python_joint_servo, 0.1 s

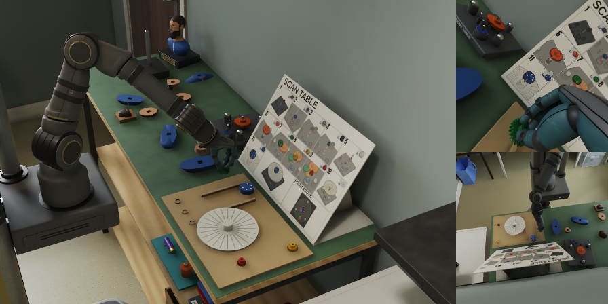R joints -31 22 -61 118 71 36 -82, 482 -122 76, 0 0 -100, 100 6 0, 7, tips 13 27 104, 20 46 105, 5 46 105. Torso joints 516. Base. Camera -102 -1350 1037, 36 75 -56, 90 -44 0
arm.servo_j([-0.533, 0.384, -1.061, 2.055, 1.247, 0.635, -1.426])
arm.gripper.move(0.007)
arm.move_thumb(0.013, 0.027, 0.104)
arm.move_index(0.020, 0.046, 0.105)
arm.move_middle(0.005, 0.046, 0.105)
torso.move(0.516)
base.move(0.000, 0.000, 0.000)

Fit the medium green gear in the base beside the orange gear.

arm.servo_j([-0.690, 0.422, -1.053, 1.966, 1.172, 0.616, -1.232])
arm.gripper.move(0.000)
arm.move_thumb(0.013, 0.032, 0.103)
arm.move_index(0.019, 0.044, 0.105)
arm.move_middle(0.005, 0.042, 0.103)
